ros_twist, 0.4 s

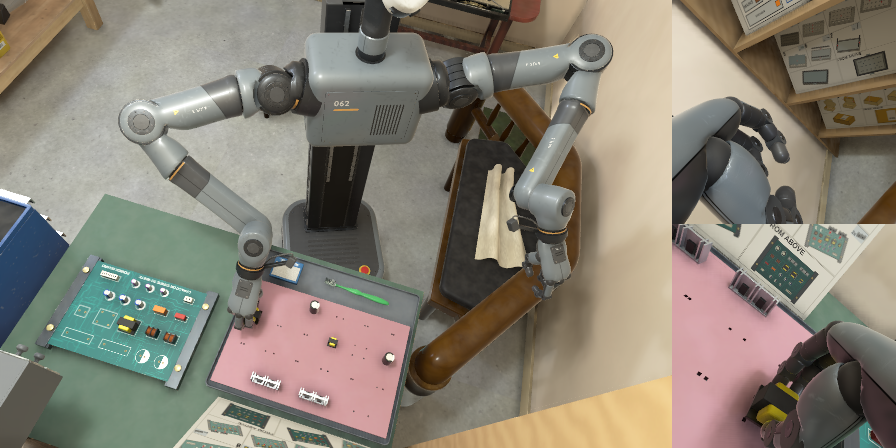R 492 -305 50, 1 0 -100, 92 -39 1, 29, tips 16 23 123, 25 68 125, 6 68 125, -13 41 58. L 512 378 183, 1 0 -100, -97 -26 -1, 11, tips 17 -28 107, 26 -65 109, 6 -44 75, -13 -40 66. Base. Camera 863 -225 1164, -48 13 -87, 11 99 8

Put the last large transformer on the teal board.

right_twist: {linear: {x: -0.008, y: -0.103, z: 0.119}, angular: {x: 0.00, y: 0.00, z: 0.00}}
right_gripper: {position: 0.014}
right_thumb: {thumb_x: 0.000, thumb_y: 0.000, thumb_z: 0.000}
right_index: {index_x: 0.000, index_y: 0.000, index_z: 0.000}
right_middle: {middle_x: 0.000, middle_y: 0.000, middle_z: 0.000}
right_ring: {ring_x: 0.000, ring_y: 0.000, ring_z: 0.000}
left_twist: {linear: {x: 0.000, y: 0.000, z: 0.000}, angular: {x: 0.00, y: 0.00, z: 0.00}}
left_gripper: {position: 0.011}
left_thumb: {thumb_x: 0.000, thumb_y: 0.000, thumb_z: 0.000}
left_index: {index_x: 0.000, index_y: 0.000, index_z: 0.000}
left_middle: {middle_x: 0.000, middle_y: 0.000, middle_z: 0.000}
left_ring: {ring_x: 0.000, ring_y: 0.000, ring_z: 0.000}
cmd_vel: {linear: {x: 0.000, y: 0.000}, angular: {z: 0.000}}
